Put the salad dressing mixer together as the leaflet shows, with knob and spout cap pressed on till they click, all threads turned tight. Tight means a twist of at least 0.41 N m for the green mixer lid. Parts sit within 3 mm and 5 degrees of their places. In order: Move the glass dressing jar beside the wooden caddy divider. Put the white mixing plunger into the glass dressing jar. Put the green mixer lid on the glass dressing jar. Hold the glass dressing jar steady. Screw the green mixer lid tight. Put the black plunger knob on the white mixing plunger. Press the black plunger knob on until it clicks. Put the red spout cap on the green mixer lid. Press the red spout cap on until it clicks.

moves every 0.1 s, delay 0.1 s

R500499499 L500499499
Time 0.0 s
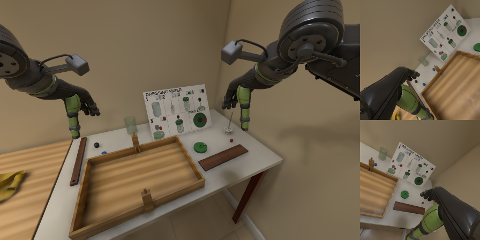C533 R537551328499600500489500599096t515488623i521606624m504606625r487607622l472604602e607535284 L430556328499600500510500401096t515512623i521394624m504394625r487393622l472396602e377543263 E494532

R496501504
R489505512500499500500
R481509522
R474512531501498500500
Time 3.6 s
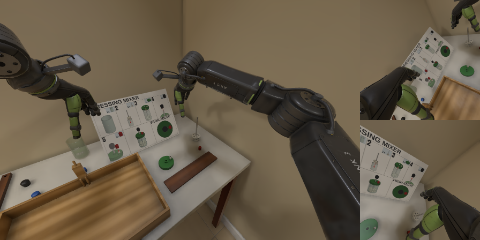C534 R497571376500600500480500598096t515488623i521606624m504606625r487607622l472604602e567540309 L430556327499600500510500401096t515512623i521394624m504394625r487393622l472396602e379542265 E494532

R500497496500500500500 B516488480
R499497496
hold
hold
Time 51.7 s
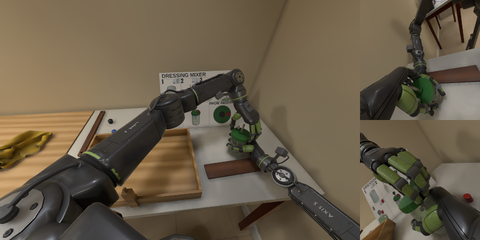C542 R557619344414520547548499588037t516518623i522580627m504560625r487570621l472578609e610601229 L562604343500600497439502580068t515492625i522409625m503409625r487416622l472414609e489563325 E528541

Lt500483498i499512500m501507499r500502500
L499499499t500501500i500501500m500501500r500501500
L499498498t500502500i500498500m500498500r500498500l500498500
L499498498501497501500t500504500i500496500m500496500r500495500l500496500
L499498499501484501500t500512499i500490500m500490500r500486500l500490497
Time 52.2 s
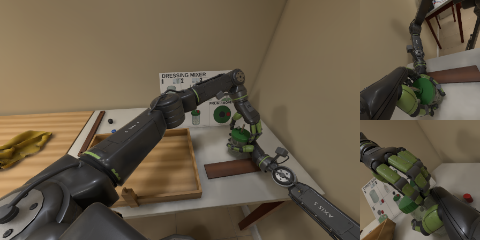C542 R557619344414520547548499588037t516518623i522580627m504560625r487570621l472578609e610601229 L562604343500600498439502579073t515495624i522407625m503407625r487416622l472413609e489563325 E528541

L499499498500470502500m501491500l500491497
L498499498499463502500t500507500i500498500m501497500r501492500e458503515
L499499498499459502500t500501500i499505500m501504500
L500498498500456502500t500498501
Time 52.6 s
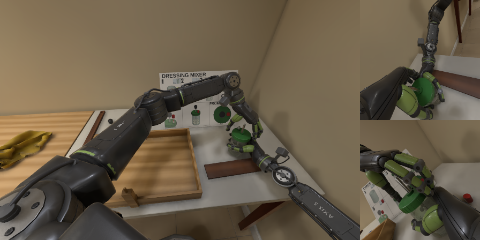C542 R557620344414520547547499588037t516518623i521580627m504560625r487570621l472578609e610602229 L562604342498600497407499537089t515505624i521401626m504400625r487403622l472403606e472564332 E528541

L501499497499457502500m500503500
L501498497499458502500
L501499497499458502500t500499500
L501499498499457502500
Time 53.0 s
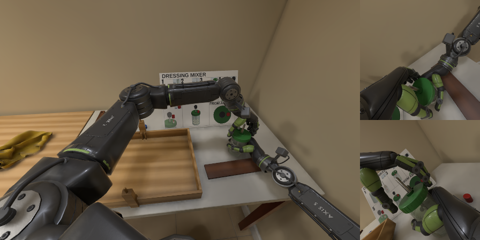C542 R557620344414520547547499588037t516518623i521580627m504560625r487570621l472578609e609602229 L563604342497600495402496481085t515503625i521403625m504403625r488403622l472403606e465560333 E528541

L500499499500456502500
L501499499500453503500
L502500499499449503500
L501499500500448503500
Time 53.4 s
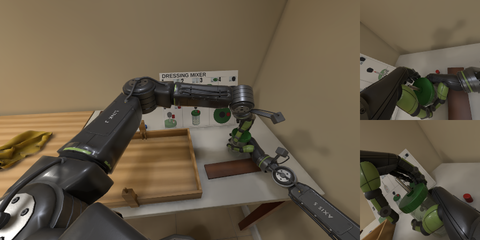C542 R557620344414520547547499588037t516518623i521580627m504560625r487570621l472578609e609602229 L563604341498600493436494423085t515503625i521403625m504403625r488403622l472403606e469554332 E528541

L500499500500447503500e541494485
L500500500500448503500
L500500500500448504500
L499500500499448504500e547504473
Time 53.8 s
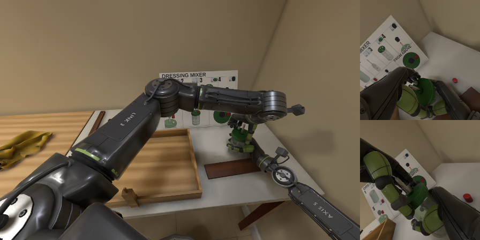C542 R557620344414520547547499588037t516518623i521580627m504560625r487570621l472578609e609602229 L563604342501600493520493402085t515503625i521403625m504403625r488403622l472403606e491553324 E528541

L499500499499451503500
L498500498500470502500
L498500498500490501500
hold
